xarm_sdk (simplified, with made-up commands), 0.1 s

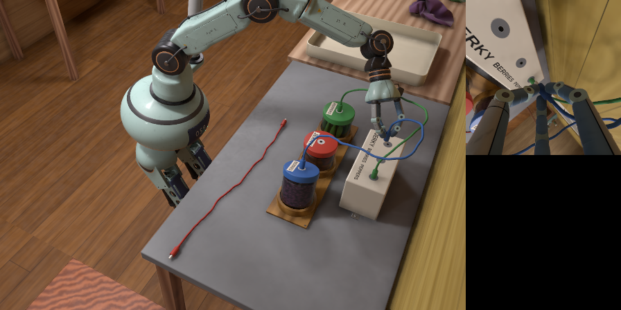R 704 1 229, 44 -54 -71, 45 -55 70, 12, tips 0 -16 147, 14 4 147, -12 3 147. Base. Camera 775 -1044 1106, -34 61 -71, 88 48 0
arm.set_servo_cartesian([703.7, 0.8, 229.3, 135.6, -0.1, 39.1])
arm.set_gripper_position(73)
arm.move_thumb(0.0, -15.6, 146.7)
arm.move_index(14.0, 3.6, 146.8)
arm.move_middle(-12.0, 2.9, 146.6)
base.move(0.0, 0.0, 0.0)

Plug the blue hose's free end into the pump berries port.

arm.set_servo_cartesian([708.5, 1.8, 196.1, 133.1, 0.4, 39.5])
arm.set_gripper_position(0)
arm.move_thumb(0.0, -15.3, 146.3)
arm.move_index(-0.2, 1.8, 140.6)
arm.move_middle(2.6, 0.9, 139.7)
base.move(-0.1, -0.1, 0.0)
